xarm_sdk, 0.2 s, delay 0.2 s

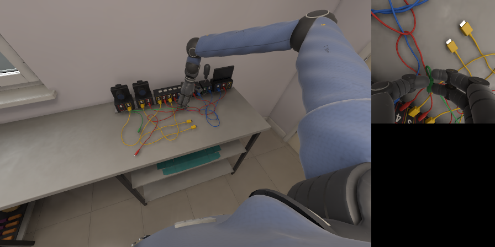R 801 -249 76, -3 19 -98, -72 68 15, 2, tips 0 -18 159, 15 5 161, -15 7 162. Base. Head -19 49. Camera 132 -32 709, 62 -21 -76, -32 -95 0
arm.set_servo_cartesian([801.2, -249.2, 75.6, 171.4, 6.8, -134.3])
arm.set_gripper_position(11)
arm.move_thumb(0.0, -18.2, 159.1)
arm.move_index(15.2, 5.4, 161.2)
arm.move_middle(-15.2, 7.1, 161.5)
base.move(0.0, 0.0, 0.0)
head.move(-18.6, 48.8)

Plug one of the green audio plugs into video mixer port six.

arm.set_servo_cartesian([844.0, -287.4, 66.2, 170.0, 7.5, -171.1])
arm.set_gripper_position(0)
arm.move_thumb(0.0, -9.3, 154.8)
arm.move_index(15.2, -1.9, 156.9)
arm.move_middle(-15.2, -1.9, 156.4)
